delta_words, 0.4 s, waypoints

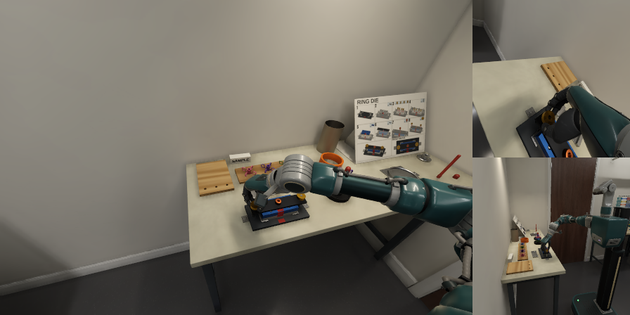R 60 478 362, 1 100 -1, -67 2 74, 22, tips 16 27 124, 24 64 125, 6 64 125, -10 43 56, -22 42 51. Base. Head -11 38. Camera 553, 0 62 79, 100 0 0

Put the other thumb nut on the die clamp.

R away 1 tipaway 1 cw 46 tipright 1 close 15t501511498i499494498m500495498r500500500l501499501 B500500500 E501500
